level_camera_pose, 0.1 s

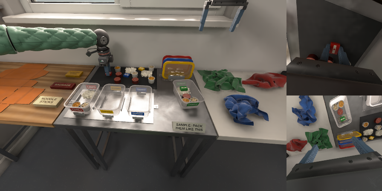R 296 129 542, 0 100 0, -100 0 8, 110. L -225 419 675, 0 100 0, 2 0 100, 27. Head 5 42. Camera 1267, 0 68 74, 100 0 0
R574532386500600500400500508110 L444605419500600500502500600027 E500500

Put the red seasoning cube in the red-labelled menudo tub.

L443597419500600500502500600025
